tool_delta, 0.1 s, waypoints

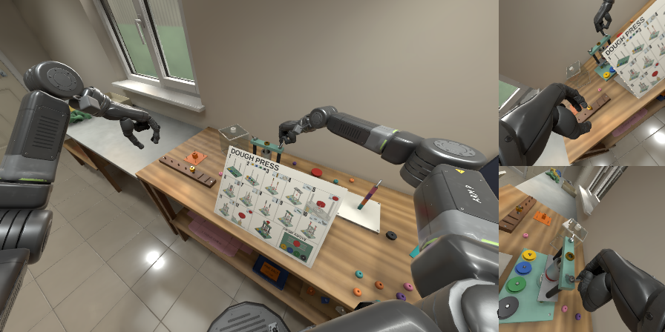R 150 430 620, -11 98 14, -62 -18 76, 0, tips 21 44 81, 17 51 126, 6 43 74, -10 40 66, -22 38 60. L -323 302 442, 0 100 0, -64 0 -77, 27, tips 15 -26 125, 24 -68 125, 6 -68 125, -10 -40 66, -21 -39 59. Base. Head -15 42. Camera 640, 0 68 74, 100 0 0

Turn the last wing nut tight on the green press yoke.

R498496499501500501500t500500499i500497499m500501500r500500500l500500500 L500500500500500499501t500500500i500499500m501500501r500500500l500500499 B500500500 E503500
